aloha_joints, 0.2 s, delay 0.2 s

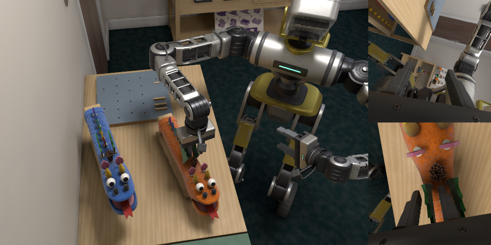R joints 97 41 -89 93 -84 96 4, 475 -184 163, 0 0 -100, 76 -65 0, 30. L joints 68 53 -71 109 147 -68 13, 328 57 203, -44 -84 -31, -15 -27 95, 56. Torso joints 358. Base. Camera 1109 83 1107, -59 -28 -76, -44 90 1
[1.192, 0.931, -1.245, 1.900, 2.560, -1.183, 0.225, 0.51, 1.693, 0.710, -1.546, 1.630, -1.473, 1.668, 0.069, 0.27, 0.358, 0.000, 0.000, 0.000]

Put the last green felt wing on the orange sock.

[1.191, 0.932, -1.245, 1.900, 2.559, -1.183, 0.224, 0.51, 1.725, 0.702, -1.528, 1.616, -1.446, 1.708, 0.067, 0.27, 0.358, 0.000, 0.000, 0.000]
